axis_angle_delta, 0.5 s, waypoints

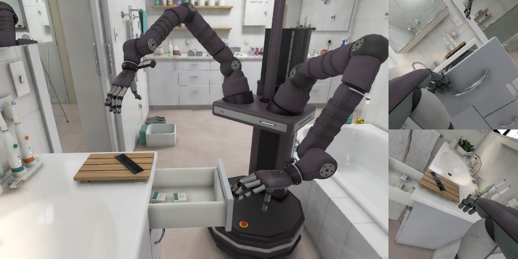R 657 -278 254, 0 0 -100, 89 45 0, 114, tips 15 -48 120, 21 134 123, 4 134 123, -13 134 119, -31 134 100. L 602 273 41, 38 -34 -86, -65 56 -51, 114, tips 15 25 137, 21 -106 141, 4 -107 141, -13 -110 136, -28 -111 118. Camera 1197 575 564, -68 -62 -39, -67 74 0

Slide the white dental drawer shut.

right position: 0.0 0.0 0.0; rotation: 0.93 0.28 -0.22 0.1; thumb: 0.0 -0.1 0.0; index: 0.0 0.0 0.0; middle: 0.0 0.1 -0.1; ring: 0.0 0.0 0.0; little: 0.0 0.0 0.0
left position: 9.5 -9.2 0.0; rotation: -0.43 -0.60 -0.68 3.1; thumb: 0.0 0.0 0.0; index: 0.0 -0.7 -0.1; middle: 0.0 -0.7 -0.1; ring: 0.0 0.0 0.0; little: 0.0 0.0 0.0
